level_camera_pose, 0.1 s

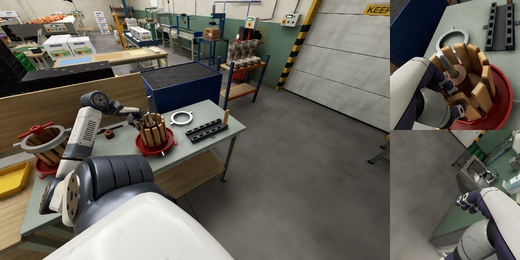R 612 100 -122, 0 100 0, 76 0 65, 96, tips 15 -12 123, 21 106 124, 4 106 125, -13 107 122, -28 104 102. L -278 455 520, 22 97 -11, -44 0 -90, 1, tips 16 -35 124, 17 -56 125, 7 -45 63, -10 -43 56, -22 -42 51. Head 50 43. Camera 648, 0 68 74, 100 0 0
R653525220500600500576500565096t500500500i500500500m500500500r500500500l500500500 L430614380522597489456500410001t500500500i500500500m500500500r500500500l500500500 E500500

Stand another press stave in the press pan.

L431615380522597489456500410000t502485495i502515494 E499500
